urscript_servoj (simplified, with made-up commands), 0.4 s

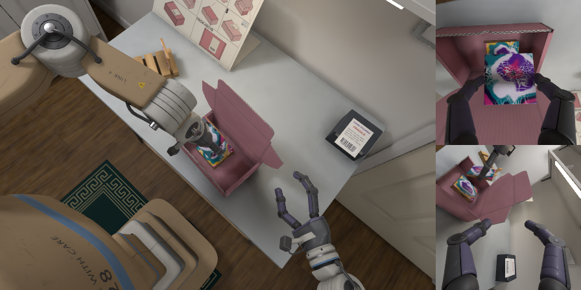R joints 67 65 -96 107 4 14 93, 472 -181 1063, 50 83 -24, 47 -3 88, 59, tips 0 -38 146, 0 38 147. L joints 97 2 -108 86 -69 -12 78, 459 66 965, 33 -3 -94, 10 99 0, 84, tips 0 53 146, 0 -48 147. Torso joints 571. Base. Camera 256 -121 1670, 27 20 -94, 67 -74 4
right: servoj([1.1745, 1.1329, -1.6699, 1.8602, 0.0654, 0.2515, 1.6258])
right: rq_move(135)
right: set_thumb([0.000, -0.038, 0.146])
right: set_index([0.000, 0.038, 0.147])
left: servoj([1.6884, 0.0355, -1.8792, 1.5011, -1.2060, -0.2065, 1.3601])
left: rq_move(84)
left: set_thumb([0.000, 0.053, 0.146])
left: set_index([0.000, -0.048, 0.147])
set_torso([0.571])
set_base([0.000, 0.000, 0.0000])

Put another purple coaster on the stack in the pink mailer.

right: servoj([1.1741, 1.1327, -1.6699, 1.8591, 0.0661, 0.2533, 1.6257])
right: rq_move(134)
left: servoj([1.6713, -0.0136, -1.8778, 1.4235, -1.2032, -0.1756, 1.3367])
left: rq_move(114)
left: set_thumb([0.000, 0.040, 0.146])
left: set_index([0.000, -0.031, 0.146])
set_base([0.000, 0.000, 0.0001])
